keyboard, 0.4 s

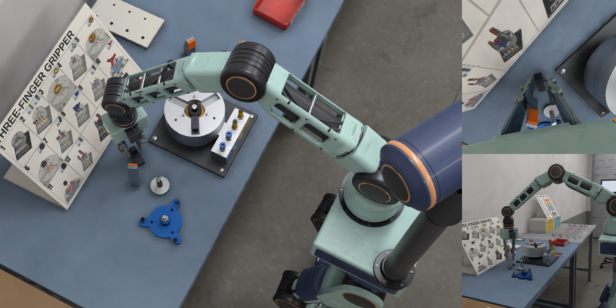R -234 1803 789, 1 100 0, 84 -1 54, 28. Base. Camera 1849, 1 92 39, 100 -1 0

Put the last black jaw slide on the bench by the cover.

> d36 r60 w5 e9
